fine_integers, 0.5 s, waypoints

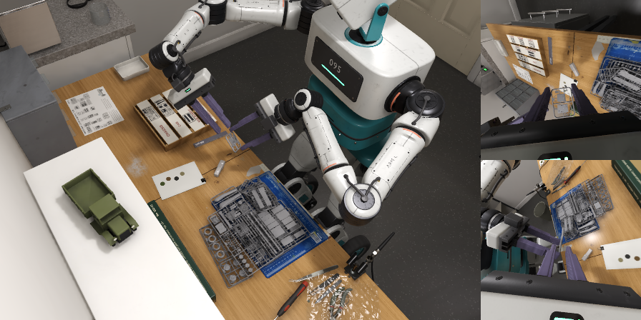R 460 -85 221, -37 53 -76, 76 -30 -58, 24. L 413 -59 170, 51 -46 -72, -15 79 -60, 54. Base. Camera 856 643 1127, -33 -52 -79, -86 51 2
45999,-8479,22075,-20926,-12563,701,2449,41341,-5863,17002,-4221,25168,-7960,5390,0,0,0

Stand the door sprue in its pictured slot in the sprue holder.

45396,-5785,20120,-20948,-12532,809,2449,41380,-5825,17036,-4230,25200,-7972,4803,1,1,0
